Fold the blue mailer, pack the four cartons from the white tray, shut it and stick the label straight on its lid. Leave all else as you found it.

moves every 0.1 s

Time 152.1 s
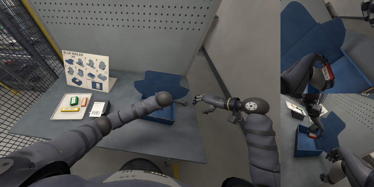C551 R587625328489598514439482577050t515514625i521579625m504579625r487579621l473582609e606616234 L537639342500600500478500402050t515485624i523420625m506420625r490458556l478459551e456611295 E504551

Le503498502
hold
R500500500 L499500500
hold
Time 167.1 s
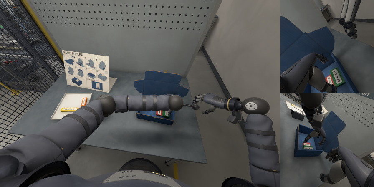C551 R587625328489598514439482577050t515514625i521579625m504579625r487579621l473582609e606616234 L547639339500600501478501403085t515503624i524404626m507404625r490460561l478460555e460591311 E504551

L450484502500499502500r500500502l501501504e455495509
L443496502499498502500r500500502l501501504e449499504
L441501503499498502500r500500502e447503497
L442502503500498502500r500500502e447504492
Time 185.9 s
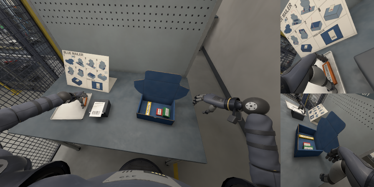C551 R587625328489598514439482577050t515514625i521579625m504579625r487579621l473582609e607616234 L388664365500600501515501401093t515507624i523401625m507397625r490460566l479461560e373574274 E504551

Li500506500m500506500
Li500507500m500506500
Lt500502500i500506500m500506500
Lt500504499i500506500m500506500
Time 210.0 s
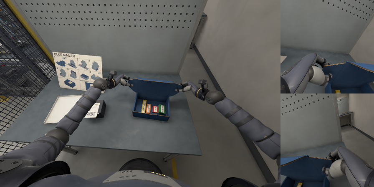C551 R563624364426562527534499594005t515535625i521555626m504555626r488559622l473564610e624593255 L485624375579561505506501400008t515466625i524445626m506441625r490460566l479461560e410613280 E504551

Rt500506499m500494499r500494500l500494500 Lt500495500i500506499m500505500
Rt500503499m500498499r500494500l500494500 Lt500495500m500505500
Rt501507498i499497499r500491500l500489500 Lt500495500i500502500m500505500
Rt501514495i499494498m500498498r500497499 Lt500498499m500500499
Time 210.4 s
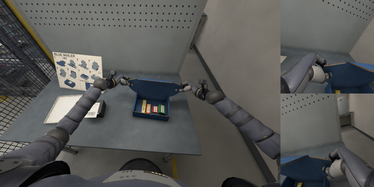C551 R563624364426562527534499594001t515536625i521551625m504553625r487553623l472554610e624593255 L485624375579561505506501400001t515462625i524447626m506446626r490460566l479461560e410613280 E504551

R499500500t502519493i499492497m500496498r500496498 Lt501492497i498505498m500503498r500500499l500500499
Rr501495498 Lt501487494i497509496m500506496r500500497l500500497
Ri499492497r501496498l500499499 Lt502483493i497510495m499508496
R499500497500503500500 L500500498500497501500t502484494m499507497r500500497
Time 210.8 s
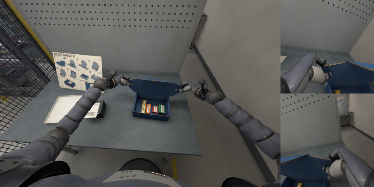C551 R562624364426562528535499594000t515537624i521550625m504552625r487553623l473549609e624593255 L485624375579561506507501400000t515461624i523449625m506446624r490460563l479461557e410613280 E504551

R497500493500508500500r501496498 L500500494500494500500r500500497l501499498
R495500489500511500500r500497498 L501501489500491500500l501499498
R493501487501514500500 L502501486501488500500r500500497l501499498
R490501488501516501500e478530484 L505501484501485500500r500499497l500500498
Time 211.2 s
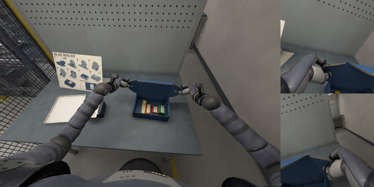C551 R561624360433562541551498586000t514538624i520550625m504553625r487554622l473549609e620602249 L485624371577562519522502403000t514460624i523449625m506446625r490460560l479460555e412618274 E504551

R488501488500517501500e472533486 L509501483500483499500
R485501489500518501500e464536489 L513501483500482499500m500508496r500499498l500500498
R482501490500518501500 L516502484500482499500
R480501493500518501500t503514495m501496498r501499500 L518502486500482499500e539514481
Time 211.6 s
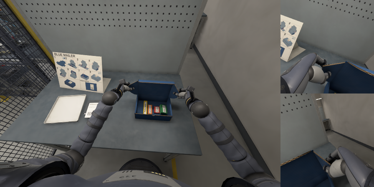C551 R557624356447561558573498568000t516539624i520555627m504552625r487550621l473549609e606615243 L487624366569561540549502413000t514459623i523448625m507446625r490459558l479460553e427628262 E504551

R479501495500518501500 L520502487499483499500i498511496r499499499l500499498e533509488
R476501496500517501500t500513495i500486495m500497499r501500500 L522501489499483499500e532506493
R474501498500517501500 L524501492500482499500t502486495i497511496m499505498r500499499e531503499
R474502499501513501500 L525501492501486499500e521500504
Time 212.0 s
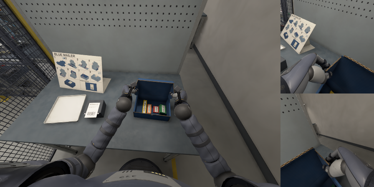C551 R552624355466561572590498544001t518541623i521559628m504554626r488551621l473549609e585627244 L493624362555561558572501430001t518461624i524444627m506447624r490458557l478459551e440630258 E504551

R473503499502505501500t499514494 L526502491502494499500t499483493m499505497r500499499e508499506
R476506496504499501500 L522506490504501499500e494499503
R480510492506496501500 L516510487505504498500e486500494
R484514488508495501500 L512515484507505497500e485502484
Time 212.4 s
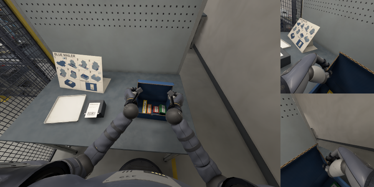C551 R548626351472555579592493537004t520543622i521566629m503559628r488551621l473549609e578629241 L496626358551555566577507436004t519458623i524438628m506443626r490457556l478459551e439630258 E504551

R486518485510494500500 L510519482509505497500e485503476
R487521485510494500500 L508523482509506497500
R488524486510494500500 L507526484509506498500
R491525489509494500500 L505527487508505498500
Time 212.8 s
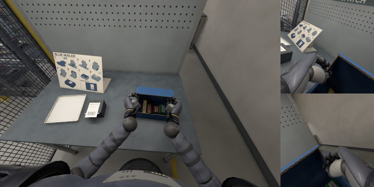C550 R547632345473541587592484536005t518543622i523567629m503558628r488551621l473549609e578629229 L495632352552541575576516438004t518458623i525437628m506443626r490457556l478459551e434631247 E504551

R494524491507495500500 L502526491506505498500
R498522495505495500500 L499523495505505499500
R502518497503495500500 L496520499503504500500
R503512499501496500500 L496514501501504500500
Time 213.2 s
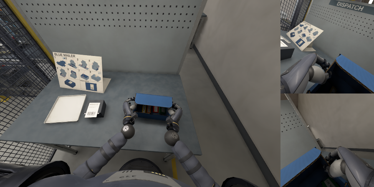C551 R549638341471533590591479537002t517542622i523562628m503556627r488551621l473549609e579628221 L492638349555533577575521438003t518459623i525439628m506445625r490457556l478459551e430631240 E504551

Rt501513495i497481493r499500500 L498509501499503500500
Li496517494m500507497
Rt501513495i498483494 L499506501
hold
R499504502t500507498i500492498m501497499
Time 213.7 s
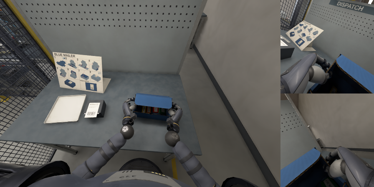C551 R549638341471533590591479537002t517541623i522561628m503555626r487551621l473549609e580628220 L492639349555533577575521437002t519460623i525440628m507446625r490457556l478459551e429631239 E504551

R500504502t499500500i499500500m500501500
R502503501t499499500i499501500m500502500r500502500l500502500
R503503501t499498500i499503500m499503500r500503500l500503500
R503502500t499497500i500504500m500504500r500505500l500505500 Li497515495m499506498
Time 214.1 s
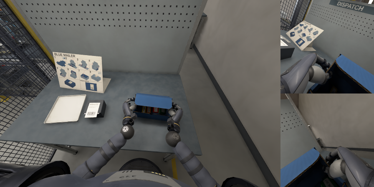C551 R549639341470533589590480538007t517538623i521562628m503557626r487552621l473551609e581628220 L492639349555533577575521437003t519460623i525441628m507446625r490457556l478459551e430631239 E504551

R503501498t499492500i500509499m500510499r500508500l499512500
R502501493t498481500i500514499m501511499r500517501l499522501e507496495
R501501486t498473499i500514498m501514499r500520501l499525501e508495490
R501501481t498473499m500514500l500517500
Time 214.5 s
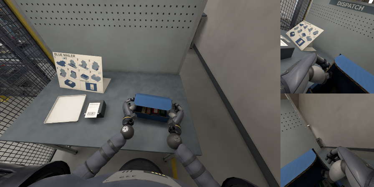C551 R550639337469534589590480539037t516520624i521576627m504569625r487568622l472572610e583626217 L492639349555533577575520437002t519460623i526441628m506446625r490457556l478459551e429631239 E504551

R503501480t499491500i500504499m500510500r500511500l501509499
R510500481t500503501
R521498483t500508501i500499500
R525494491497496496500
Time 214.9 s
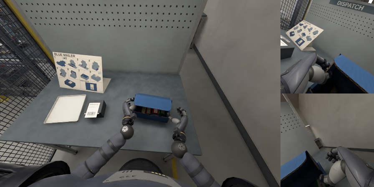C551 R555639328469534589590480539052t515512624i521579626m504579625r487579622l473581609e589622209 L492639349556533576575520437001t519460623i526441628m506446625r490457556l478459551e429631239 E504551

R523489503493490489500e544479507
R519484512489485483500t500501500e555473522 Lt497484494m500504498
R516480516487483481500e560465532
R511477517486482481500e557459540
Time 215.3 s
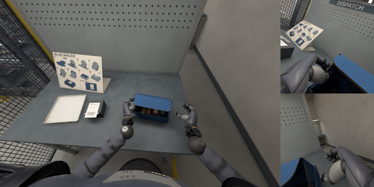C551 R564633331462554575574469559050t515514624i521579626m504579625r487579622l473581609e611610216 L492639349556533576575520437001t519459623i526441628m507446625r490457556l478459551e429631239 E504551

R505474519486483481500e549456546
R497469522487484482500e534463548
R489465524487484482500e520473551
R481463524487484482500
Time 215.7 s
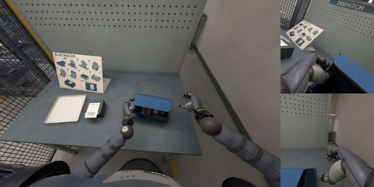C551 R563620340465577553547465581050t515514624i521579626m504579625r487579622l473581609e626595238 L492639349556533576575520437001t519459623i526441628m507446625r490457556l478459551e429631239 E504551

R473465523487483482500
R464470518487483483500
R452482507488485484500
R444493498490486486500
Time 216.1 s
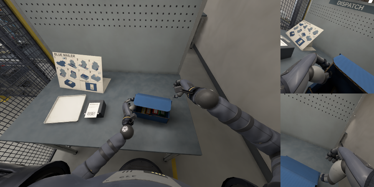C551 R548609346477593529517474595049t515514624i521579626m504579625r487579622l473581609e619594265 L492639349555533576575520437001t519459623i526441628m507446625r490457556l478459551e429631239 E504551

R441499494491487487500e458508554 Lt496484494
R442502493492489488500e455504551
R446503494493490489500
R454505495493491491500
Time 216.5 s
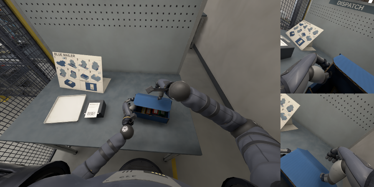C551 R523609342492599514496485599049t515514624i521579626m504579625r487579622l473581609e600596287 L492639349556533576575520437001t518459623i526441628m507446625r490457556l478459551e429631239 E504551

R473512497496495495500
R490516498499498498500
R499511499
hold
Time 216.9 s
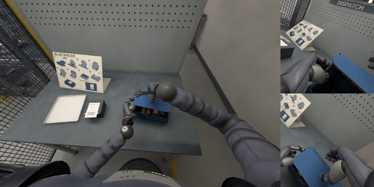C551 R516614341496599510490489599049t515514624i521579626m504579625r487579622l473581609e593598290 L492639349556533576575520437001t518459623i526441628m507446625r490457556l478459551e429631239 E504551

hold
Lt496484493i496514496
R499503499501502500500
R497511495504507499500
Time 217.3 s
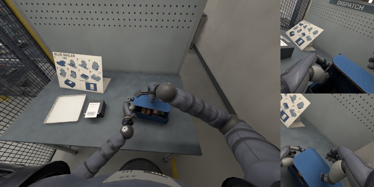C551 R516615341496599511491489599049t515514624i521579626m504579625r487579622l473581609e593598290 L492639349556533576575520437001t518459623i525440628m507445625r490457556l478459551e429631239 E504551

R495518494508510498500
R496521500511506498500t501500500
R500521507509502498500e503505492
R504519513501501500500
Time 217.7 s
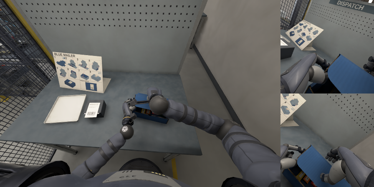C551 R515622341501597524500476597050t514514624i521579626m504579625r487579622l473581609e591603287 L492639349556533576575520437001t517459623i525440628m507445625r490457556l478459551e429631239 E504551

R505516515494500502500
R503511510
hold
R501503502500500500500t500503501
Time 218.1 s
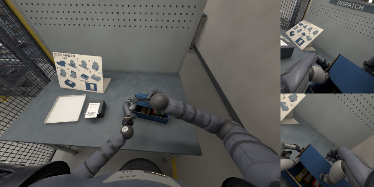C551 R516626344499598519500481598052t515512624i521579626m504579625r487579622l473581609e592602287 L492639349556533576575520437001t517459623i525440628m507445625r490457556l478459551e429631239 E504551

R501502502t500504501
Lt498483493
Rt500505500 Lt498489496i498509498m499503499
L499502501t500497499i500502500m500501500
Rt500506499 L498502501t500501500i500499500m500499500
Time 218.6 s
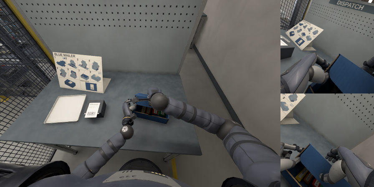C551 R516626344499598518500482598051t516513625i521579626m504579625r487579622l473581609e592602287 L492639349556533576574520436002t518459624i525440628m506445626r490457556l478459551e429631239 E504551

L497502502t500502500i500494501m500497500
L496501501t499503500m500495500
Rt499505499 L496500499t498505500i499494499m500494500r500500501l500500501
L495499494t497516500i498490497m500487500r500500503l500501503
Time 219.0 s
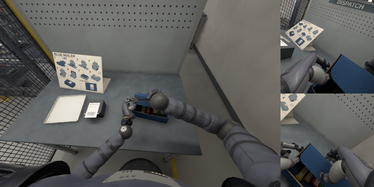C551 R516627344499598518500482598049t516515624i521579626m504579625r487579622l473581609e592602287 L491640349556534575574520436012t518464624i525435629m506441626r490457556l478459551e427630239 E504551

L494500488t497520500i499489498m500487500r500501503l501503504e490497492
R501502501 L493501484t498515500i500493498r500502507l501502505e488496489
R500504499502500499500t498503500 L490501483t499504500i500499499r500501504l500501503
R500506497505500498500i500499499 L486499485t500498500r500500504l500500502
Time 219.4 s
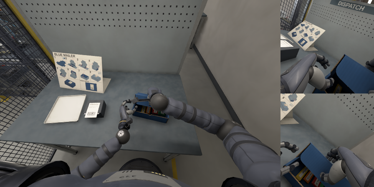C551 R516627344499598520500480598049t516516624i521580626m504579625r487579622l473581609e592603287 L487640342556534575574520436039t515482624i524427626m506428626r490459562l479461556e423629234 E504551

R499511493509500497500i500498499 L477498491r500500502l500500502
R498514492512500497500 L473497498498501502500t500498500r500500502
R498513492511500497500t498502500 L481496507491506509500r500500502l501500502e467489516
R499513493511500497500t498501500i500497500 L491495514484511516500r500500502l501500502e462486539
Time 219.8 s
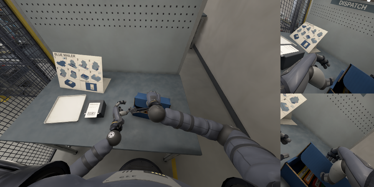C551 R515631341503594534499466594048t515517624i521580625m504579625r487579622l473581609e592606283 L477639341557542571570520432036t515479624i524428625m506428626r490459565l478461558e411625234 E504551

R499518493513500496500 L495495518481514519500r500501501e463481552
R499520493515500496500 L497496518480515520500e468477558
R498518493512500497500t498501501 L497496516480516521500
R499514495506500499500i500496501 L497495516482517521500
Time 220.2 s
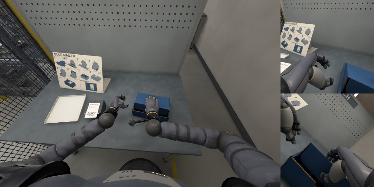C551 R514637338508585551497449586050t515515624i521580625m504579625r487579622l473581609e591611277 L475638347552575542547516413036t515478624i524428625m506428626r490460566l479461560e398615258 E504551

R500508498497500501500 L496495517484518521500
R500503500489500503500e502495505 L496495517486520520500
R501500501482499504500 L497494517490523519500
R501500502478499505500t500504499i500496499m500499500r500496500l500496500 L497494517494526518500
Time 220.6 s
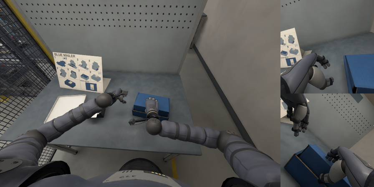C551 R514639337505592539499461592052t514512625i521580626m504579625r487579622l473581609e592610278 L473637353533594512515507401036t515478624i524428625m506428626r490460566l479461560e394603278 E504551

R501499503477500505500t501509498i500496499m500497499r500495500l500495500 L496494516497527516500
R501500502478500505500r500495500 L496494516499528514500
R501502501480500505500t501507499i500496500m500496500r500496500l500496500e500493510 L496494515501529513500
R500504501482500505500t500505500 L497493513502528512500
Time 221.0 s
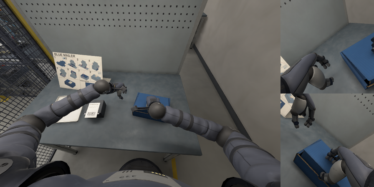C551 R514639337497600508501492600047t515517624i521578625m504579625r487574622l473576609e592607282 L470634360512599500471504404036t515478624i524428625m506428626r490460566l479461560e392593288 E504551

R500505502484500504500t500503500i500497500r500498500 L497494512502526511500
R500507502487500504500t500502500i500498500r500498500l500498500 L498495510501522508500
R500509500492500503500t500499500i500502500m501500500r500501500l499502501 L499498505501512504500
R500511499496500501500t500495500i500504500m500503500r500507500l500507500
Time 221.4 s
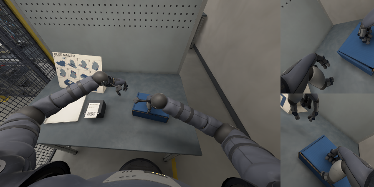C551 R514642337491599489501511599041t515519624i521575625m504576625r487572622l473574609e591606283 L469632364500600500444500417036t515478624i524428625m506428626r490460566l479461560e393587293 E504551

R500510499r500508500l500507500
R500508499501500500500m500504500
Rl500502500 L500500500
Rm500504501
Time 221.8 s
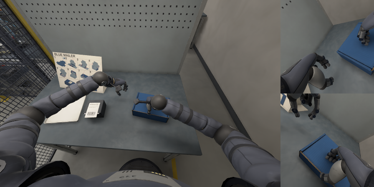C551 R514644337491599490501511599048t515515624i521578625m504577624r487579622l473581609e591607283 L469632364500600500444500417036t515478624i524428625m506428626r490460566l479461560e393588293 E504551

Rm500504502
hold
Rm500505502
hold
Rm500506502 L500501501
Rm500506503
Ri501501500 L500501501
Rm500507503
hold
Rt500498500i500501500m500509503r500501500l500501500 Lt500499500i500502500m500502500
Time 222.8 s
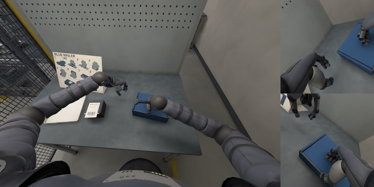C551 R514644337492599490501510599048t515515624i522579625m504577625r487579622l473581609e591607283 L469632364500600500444500417036t515478624i524428625m506428626r490460566l479461560e393588293 E504551

R501496500t500490500i499509500m501519502r500510500l500507500 L493501493503498499500t500498500
R502483500499499500500t500490500i499510500m501522501r500510500 L484502482509495498500t500499500i500501500
R509476504500492499500m501520499 L473503470514491496500t500497500i500502500m500502500
R519477506501483499500i500503500m500500499e526478503 L466504460518489494500t500491498i500505499m500505498r500500498l500500498
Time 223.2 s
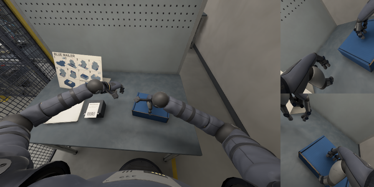C551 R516638337493599489496511599073t515506624i521588625m505598626r487589622l473588609e593604284 L462633356503599513451512414033t515477624i524429625m506430626r490460566l479461560e384588281 E504551

R525484507501479499500m499493499l500502500 L467503459519489494500t499500500i500501500m500501500r500500501l500499500
R526491507501479499500m499491500 L471502462518490495500t500495499i500503499m500503499r500500499l500500499
R525496508501479499500l500502499 L473504466517490496500t500502501i500499501m500499501r500500501l500500501e480488451
R524497508501480499500m500498500 L473505468516490496500t501495499i500503499m500502499r500500499l500500499e485487456
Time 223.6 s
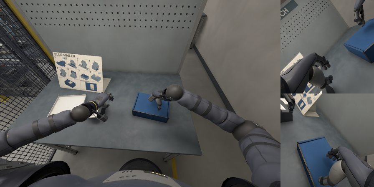C551 R527634341499599489464510593070t515505624i521589625m504591625r487589622l473589609e605595283 L448634341506591540466540415025t515472624i524433625m506433625r490460565l479461559e371584257 E504551

R523497508501481499500m500499500 L473505469515491495500t500503501i500499501m500498501r500500501l500500501
R523497507501480499500 L472505467515491496500i500499500
R525497507501479499500l499504499 L471505466517490496500
R527497507501478499500 L471505465518489495500
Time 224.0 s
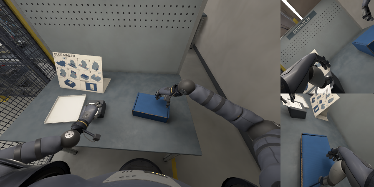C551 R537633344503600491438509578070t515505624i521589625m504590625r487589622l473588609e614588280 L437635327505579562481561423028t515474624i524432625m506431626r490460566l478461560e367578240 E504551

R529496508501477499500 L469506463518489495500e500496476
R530496509501475499500 L467506462519488495500e502501477
R528496509501475499500 L471505466518490495500
R524497507501478498500 L478505474514492496500
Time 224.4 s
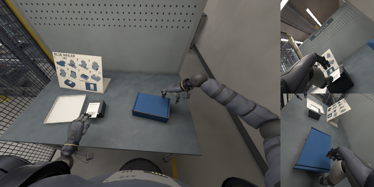C551 R550631348508600494414509550070t515505624i521589625m504590625r487589622l473592608e618583279 L423636312500559581498581441029t515475624i524432625m506431626r490460566l478461560e368577230 E504551

R516498504501486499500 L486503485508494498500
R506500502500495500500 L494502494
hold
hold
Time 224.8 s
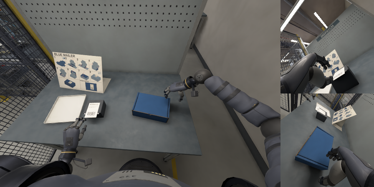C551 R554630349509600496408510539070t515505624i521589625m504590625r487589622l473592608e618582279 L420637308497553585502585447029t515475624i524432625m506431626r490460566l478461560e369579227 E504551

L499510507503500500500
L499521513506500500500
L499527518508500501500
L499528522509500501500
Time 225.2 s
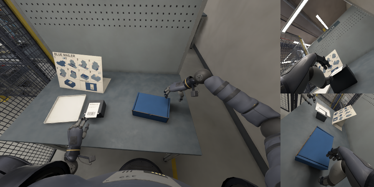C551 R554630349509600496409510539070t515505624i521589625m504590625r487589622l473592608e618582279 L420644313497546589501589454029t515475624i524432625m506431626r490460566l478461560e375590225 E504551

L499519523506500500500
L499509521
L499503518500500500500
L499500515
